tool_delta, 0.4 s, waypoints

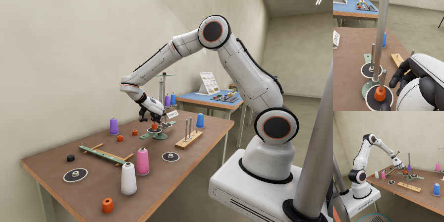R -80 323 933, -14 91 39, 95 0 33, 24, tips 24 34 155, 24 98 157, 9 61 104, -14 58 88, -31 56 82. Base. Camera 458, 1 27 96, 100 -3 0

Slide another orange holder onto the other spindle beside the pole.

R493411515512501474501t500500500i500500500m500501501r500500505l501500502 B500500500
